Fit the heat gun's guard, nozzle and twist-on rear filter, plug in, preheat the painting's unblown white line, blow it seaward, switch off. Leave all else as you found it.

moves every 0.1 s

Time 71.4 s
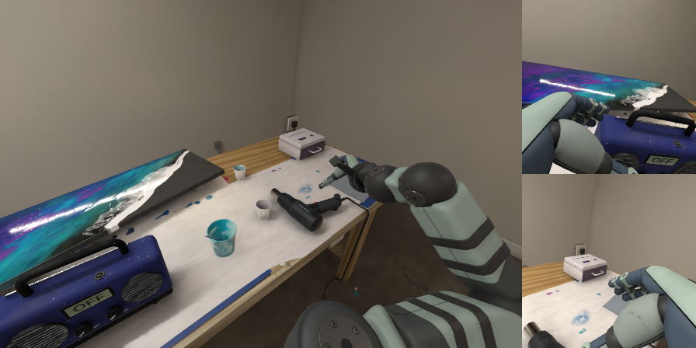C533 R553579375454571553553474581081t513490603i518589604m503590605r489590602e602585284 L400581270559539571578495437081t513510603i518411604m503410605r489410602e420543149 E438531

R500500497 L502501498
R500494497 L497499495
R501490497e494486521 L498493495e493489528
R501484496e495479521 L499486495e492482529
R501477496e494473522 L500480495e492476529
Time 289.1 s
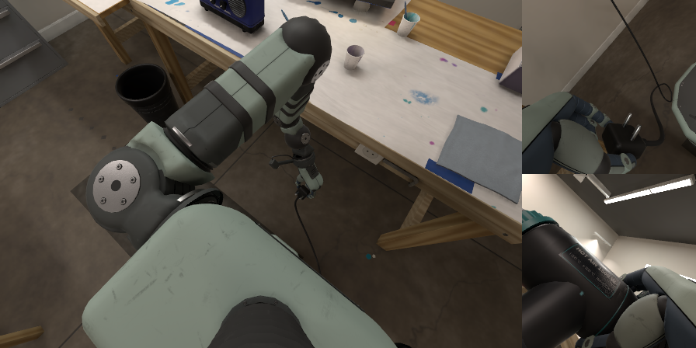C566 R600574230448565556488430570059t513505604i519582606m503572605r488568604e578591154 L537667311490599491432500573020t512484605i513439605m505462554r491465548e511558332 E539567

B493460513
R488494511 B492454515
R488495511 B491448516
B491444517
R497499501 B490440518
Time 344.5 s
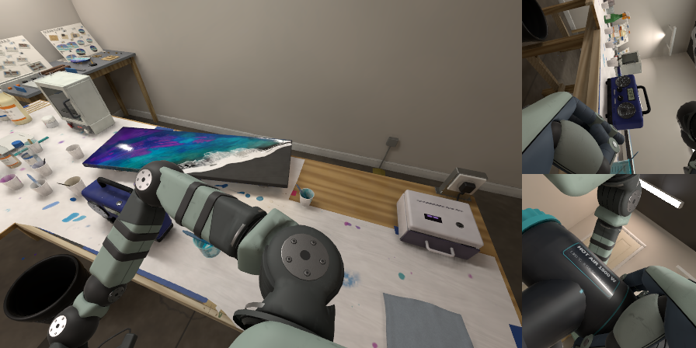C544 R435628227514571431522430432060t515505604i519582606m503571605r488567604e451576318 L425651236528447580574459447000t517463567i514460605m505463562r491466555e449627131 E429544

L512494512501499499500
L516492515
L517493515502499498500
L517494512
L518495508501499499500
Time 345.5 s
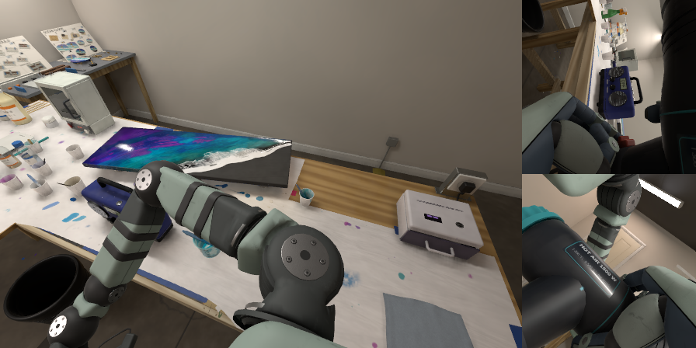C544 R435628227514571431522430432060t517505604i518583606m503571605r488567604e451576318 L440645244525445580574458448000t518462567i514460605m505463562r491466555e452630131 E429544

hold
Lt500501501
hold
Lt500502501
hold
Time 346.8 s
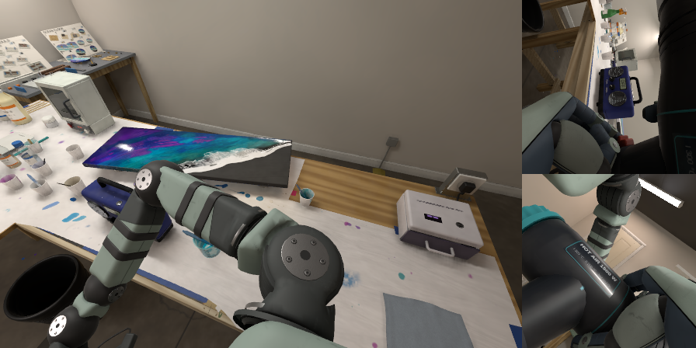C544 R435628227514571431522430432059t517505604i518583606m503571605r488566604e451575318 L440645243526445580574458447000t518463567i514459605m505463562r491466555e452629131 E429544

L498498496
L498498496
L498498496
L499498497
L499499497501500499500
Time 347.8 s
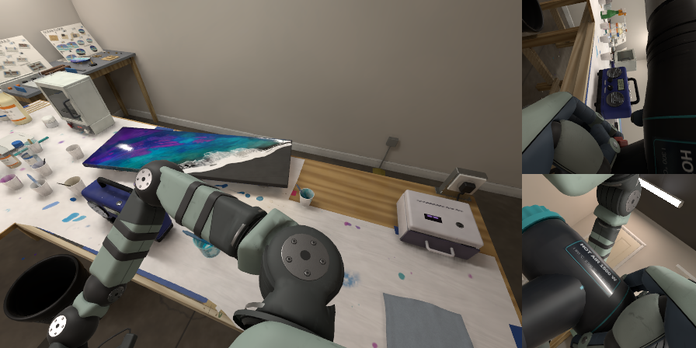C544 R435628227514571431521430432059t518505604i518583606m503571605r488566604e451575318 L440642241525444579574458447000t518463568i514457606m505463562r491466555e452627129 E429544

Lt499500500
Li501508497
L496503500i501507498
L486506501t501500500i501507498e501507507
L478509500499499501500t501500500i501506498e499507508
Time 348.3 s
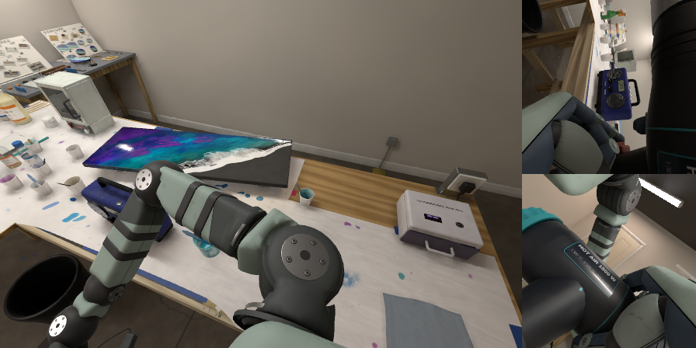C544 R434628227513571431522430432059t517505604i518582606m503571605r488566604e451575318 L437643242525444579574458447000t517463568i515461604m505463562r491466555e452627129 E429544

L477514493e499504505
L480518485i500501500
L482519481i500499501
L485517483
L491511491i500498501
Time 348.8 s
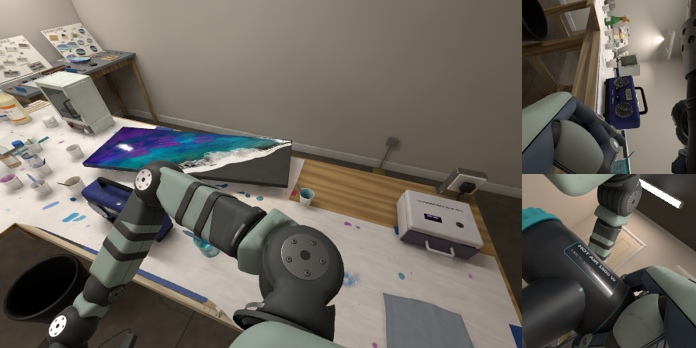C544 R435628227514571431522430432059t516505604i519582606m503571605r488567604e451576318 L428650235525446580575458448000t518463568i515463604m505463562r491466555e451627130 E429544

L495505497i499497501
L498502500
hold
hold
hold
L497504499
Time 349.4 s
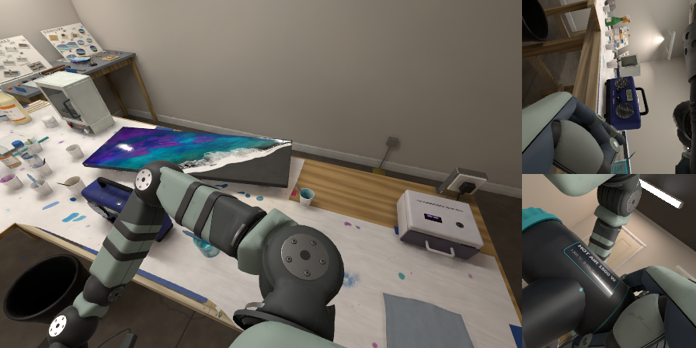C544 R435628227514571431522430432059t516505604i519582606m503571605r488567604e451576318 L428650235525445580575458448000t518463568i515461604m505463562r491466555e451627130 E429544

L496505499
L496505500
hold
hold
R497498502502500499500
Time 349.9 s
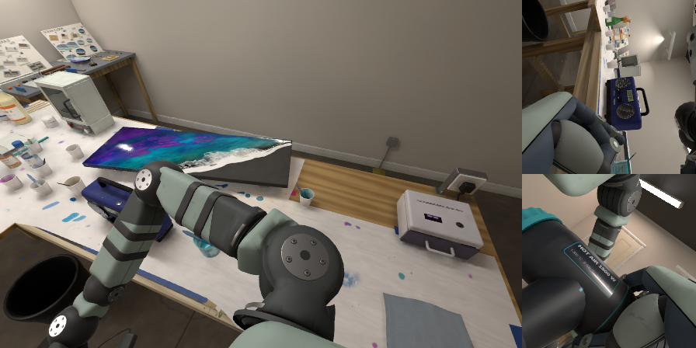C544 R435628227514571431522430432059t516505604i519582606m503571605r488567604e451576318 L427651235525445580575458448000t518463568i515461604m505463562r491466555e451628130 E429544

R493483511508501497500
R488468522515502495500
R486460527519503495500
R488461528520504494500
R489465527519506494500
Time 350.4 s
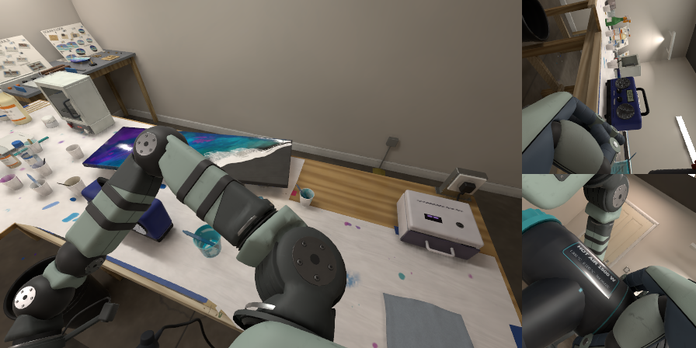C544 R431613238517584448514446417059t516505604i519582606m503571605r488567604e457556322 L427651235525445580575458448000t518463568i515461604m505463562r491466555e451628130 E429544

R490471527519507495500
R490476528519508495500
R491481530518509494500 L498502498
R490486532518510494500 L502503493499501500500
R489489535518510495500 L507504487497502501500
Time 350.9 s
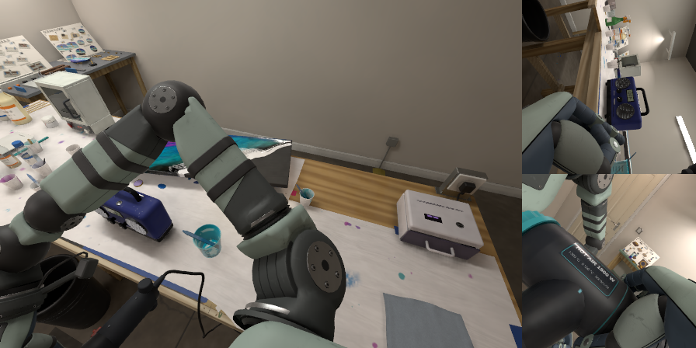C544 R428602253519594472496473404059t515505604i519582606m503571605r488567604e467539322 L427651234526446580574458448000t518463568i515461604m505463562r491466555e451627129 E429544

R489493537518510495500 L510504483496503502500
R489496540518510495500 L511504482496503502500
R489499544518510495500 L510504483496503502500
R490500547518510495500e530480504 L510504484496503502500
R492500549518510494500e527481502 L509503485497503502500
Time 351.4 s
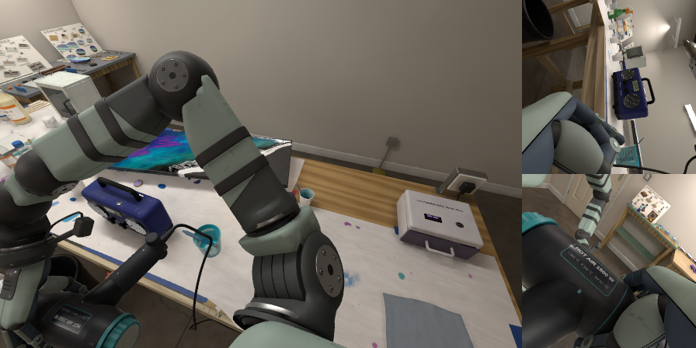C544 R424601276523597496478502403059t514505604i519583606m503571605r488567604e474529320 L434652226532453583573457447000t518463568i515461604m505463562r491466555e451620122 E429544

R493500551518510494500e524480498 L509503485497502501500
R494499552519509494500e522480494 L508504486497502501500
R496498553519509494500e519481492 L507504488498502501500
R499497554518509494500e517482490 L503503493499501501500
R502496554518508493500e514483489
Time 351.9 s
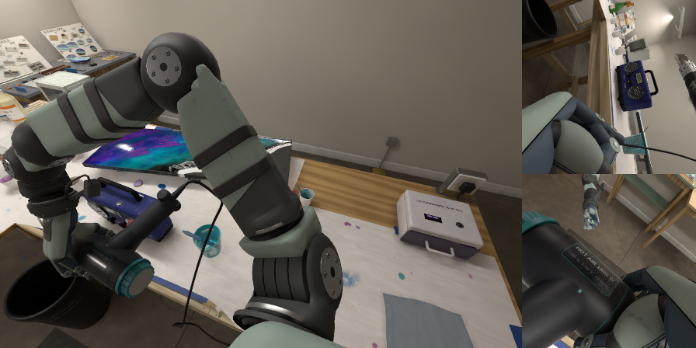C544 R424601304534592519462532413059t515505604i519583606m503571605r488567604e475523313 L438653220536458583572456447000t518463568i515461604m505463562r491466555e451615118 E429544

R505494554518508493500e511485488 L498503499500500500500
R507492554518508493500e508487488
R509491553518508492500e506490488
R511490551517507492500e502493489
R514489550517507491500e499495490
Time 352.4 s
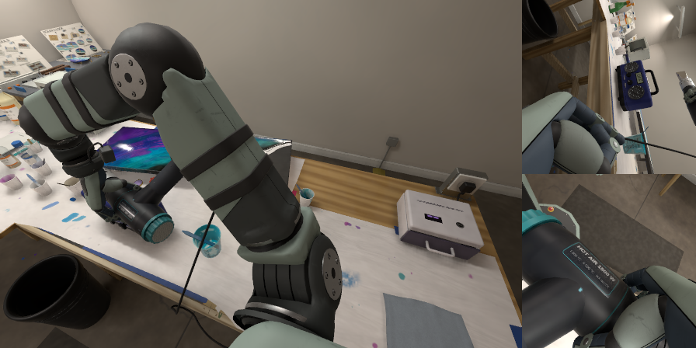C544 R430597332548579538456559432059t516505604i518583606m503571605r488567604e472520304 L438653219536458583572456447000t518463568i515461604m505463562r491466555e451614118 E429544

R516488550517507490500e497498492
R518489547517507489500e495501494
R521489546516507488500e493504497
R523490544516507488500e492507501
R525492543515507487500e492510505
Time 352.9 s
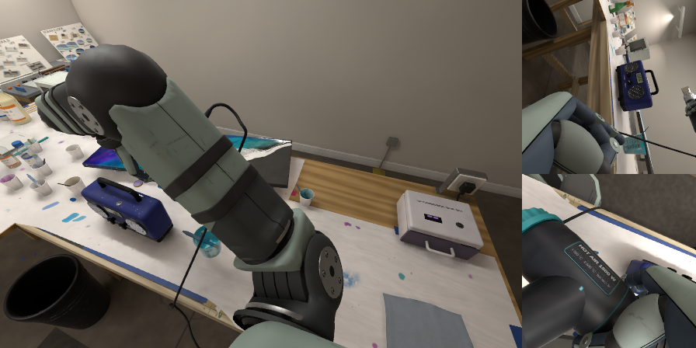C544 R442592357566557549461582458060t517505604i518583606m503571605r488567604e464523298 L438653219536458583572456447000t518463568i515461604m505463562r491466555e451615118 E429544

R528496541514506486500e491513509
R530499539513506486500e491516513
R533503537513506485500
R536505535512506484500
R539507533511506483500
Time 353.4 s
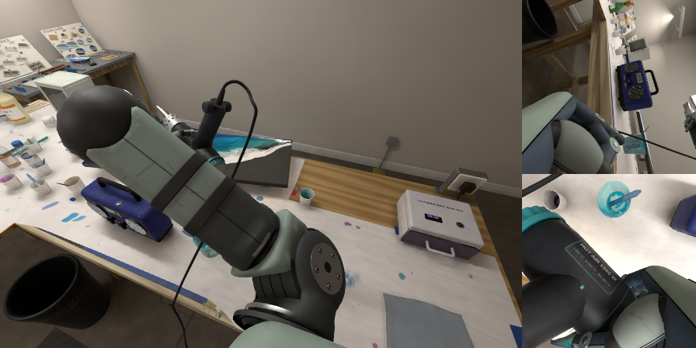C544 R460591378583527549479596482059t518505604i518583606m503571605r488567604e455534299 L438653219536458583572456447000t518463568i515461604m505463562r491466555e451614118 E429544

R541509531509506483500
R545509528508505483500
R547508526508504482500
R549506522507503481500
R549504519505503481500
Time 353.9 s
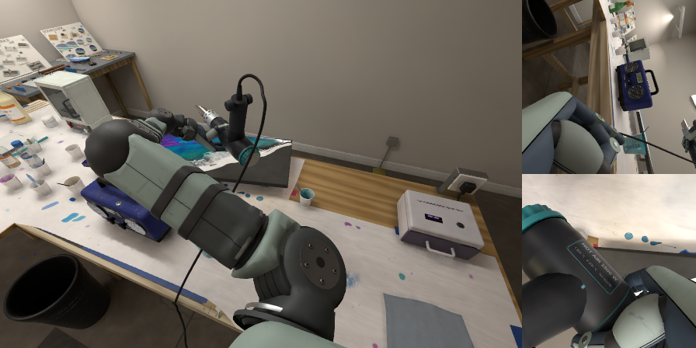C544 R485595392590492543510600498060t518505604i517584606m503571605r488567604e450548307 L438653219536458584572456447000t518463568i515461604m505463562r491466555e451614117 E429544

R549500517504502481500
R549497515503501481500
R547492512502501481500
R544489509500500481500
R540485507498500480500
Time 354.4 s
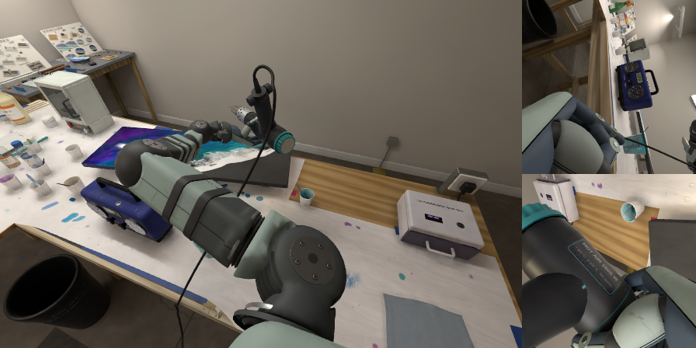C545 R510591400583460539543590503060t518505604i517584606m503571605r488567604e450562314 L438653219536458584572456447000t518463568i515461604m505463562r491466555e451614117 E429544

R536482505496499481500
R530479503494499482500e516517527
R525478500491500483500
R520479499488501484500
R516481498486501486500
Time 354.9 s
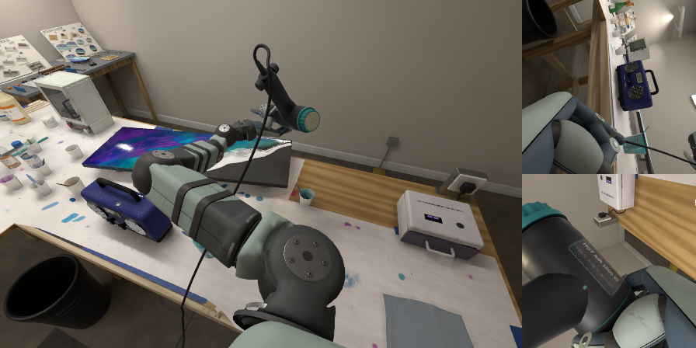C544 R526581402566440545570572494060t517505604i517584606m503571605r488567604e451570318 L438653219536458584572456447000t518463568i515461604m505463562r491466555e451614117 E429544

R512484497485502488500
R509486496484503490500
R507489497482503491500
R506490496481504493500
R506492495481504493500
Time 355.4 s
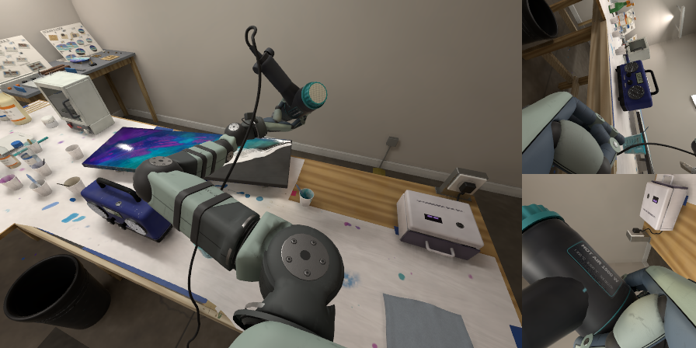C544 R531575402557444560581552472060t514505604i518583606m503572605r488568604e450573317 L438653219536458583572456447000t518463568i515461604m505463562r491466555e451615118 E429544

R505493495483504495500
R502496497489503497500
R499497498
hold
hold
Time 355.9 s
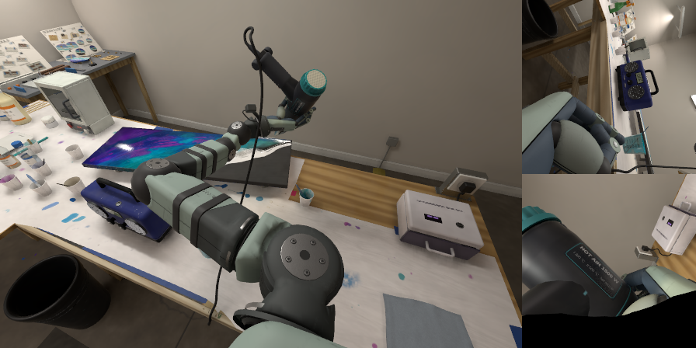C544 R533574401557451566582541460060t512506604i518583606m503572605r488569604e450574317 L438653219536458583572456447000t518463568i515461604m505463562r491466555e451615118 E429544

hold
hold
R497499498
R496499497 L498503498
R494500497
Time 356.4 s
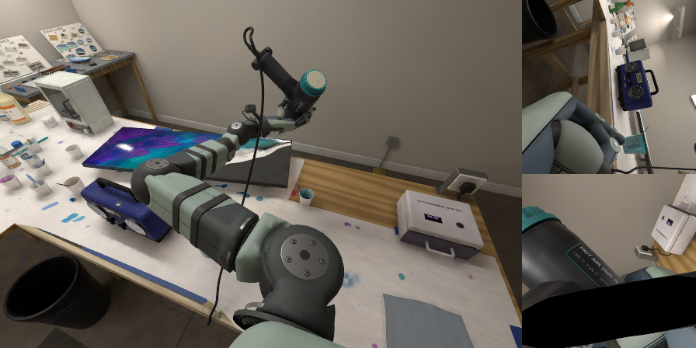C544 R533574401557451566582542460060t512506604i518583606m503572605r488569604e450574316 L438653219536458583572456447000t518463568i515461604m505463562r491466555e451615118 E429544

hold
hold
hold
hold
hold
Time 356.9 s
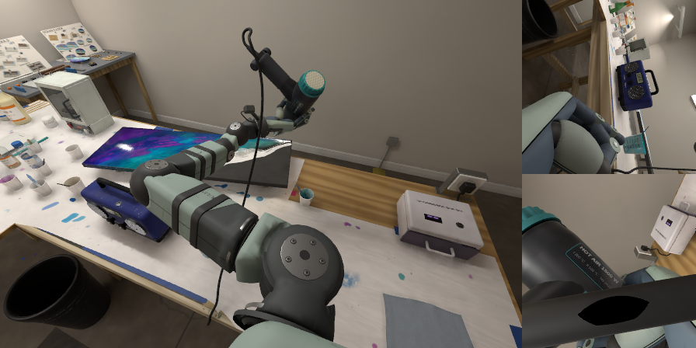C544 R532574401557451566582542460060t512506604i518583606m503572605r488569604e449574316 L438653219536458584572456447000t518463568i515461604m505463562r491466555e451614118 E429544

R498498498
hold
hold
hold
hold
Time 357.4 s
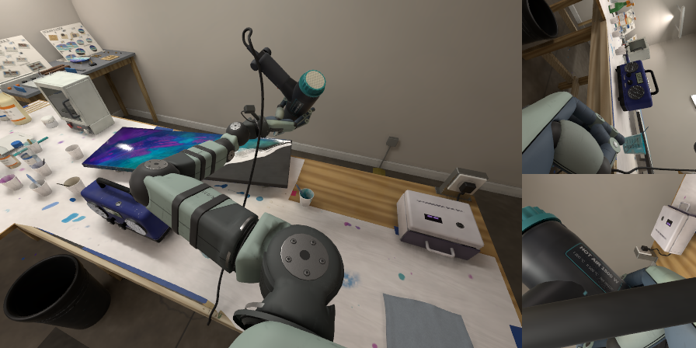C544 R532574401557451566582542460060t512506604i518583606m503572605r488569604e449574316 L438653219536458583572456447000t518463568i515461604m505463562r491466555e451614118 E429544

R488513495500501502500
R479527492500502502500
R475533491499503502500
R477530492500504502500
R482524493500503502500
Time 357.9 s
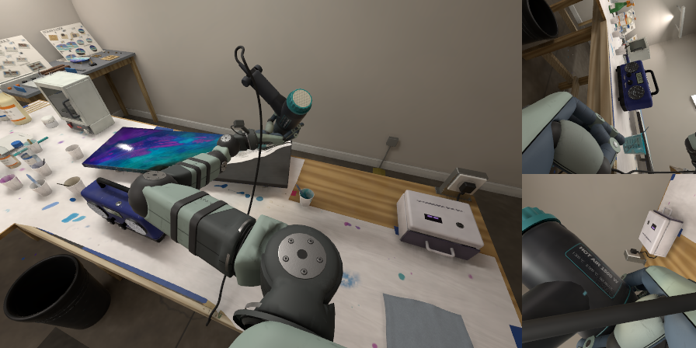C544 R524586398560452564579543457060t512506604i519583606m503572605r488569604e448580313 L438653219536458584572456447000t518463568i515461604m505463562r491466555e451615118 E429544

R488517495
R493508496500501501500
L498503498
hold
hold
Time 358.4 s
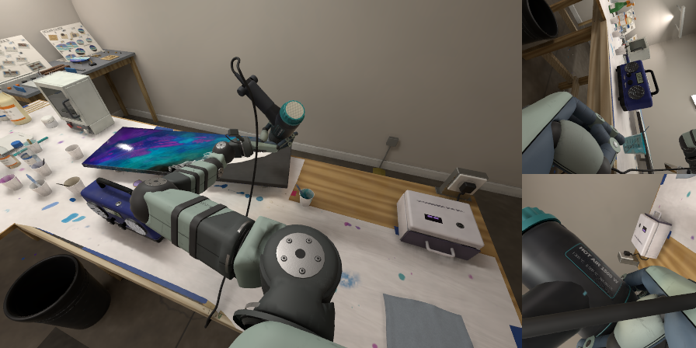C544 R521591397562453563578544456060t512506604i519583606m503572605r488569604e448582312 L438653219536458584572456447000t518463568i515461604m505463562r491466555e451614117 E429544

R506498504
R513499509
R518499511
R518500511
R518499509
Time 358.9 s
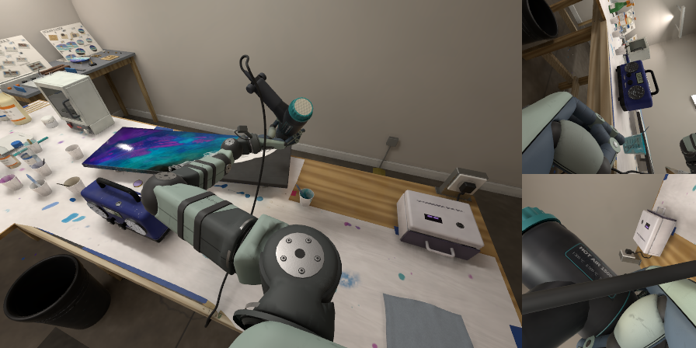C544 R528591401562453562578544456060t512506604i519583606m503572605r488569604e451583318 L438653219536458584572456447000t518463568i515461604m505463562r491466555e451615117 E429544

R517498509
R516498508
R517499509
R517499510
R517499510
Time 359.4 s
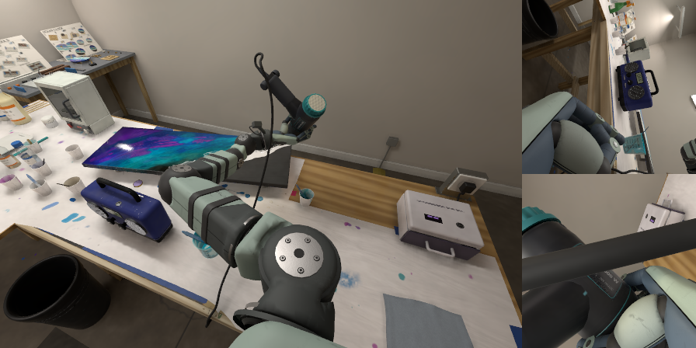C544 R538591407562453562578544456060t512506604i519583606m503572605r488569604e457584325 L438653219536458583572456447000t518463568i515461604m505463562r491466555e451614118 E429544

R517499510
R517499509
R516499509
R516499509
R517499509
